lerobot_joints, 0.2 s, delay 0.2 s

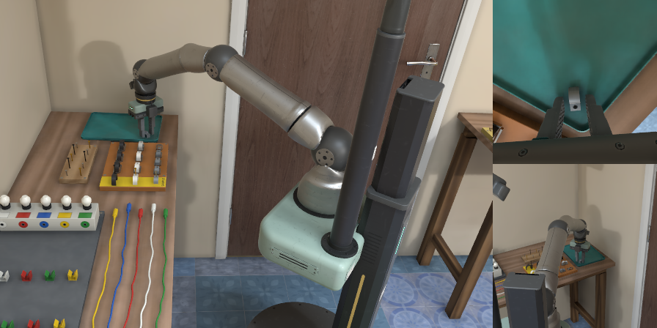R joints 1 64 -11 54 11 63 5, 729 -74 23, 0 0 -100, -28 -96 0, 27. Torso joints 457. Base. Camera -283 1067 866, 40 -75 -53, -85 -52 8
{"j1.pos": 1.2, "j2.pos": 64.4, "j3.pos": -11.1, "j4.pos": 53.9, "j5.pos": 11.2, "j6.pos": 62.9, "j7.pos": 5.0, "grip.pos": 24, "t1.pos": 457.4, "forward.pos": 0.0, "left.pos": 0.0, "turn_left.pos": 0.0}

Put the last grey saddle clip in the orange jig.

{"j1.pos": 1.2, "j2.pos": 64.4, "j3.pos": -11.1, "j4.pos": 53.8, "j5.pos": 11.2, "j6.pos": 62.9, "j7.pos": 5.0, "grip.pos": 6, "t1.pos": 457.4, "forward.pos": -0.2, "left.pos": -0.1, "turn_left.pos": 0.0}
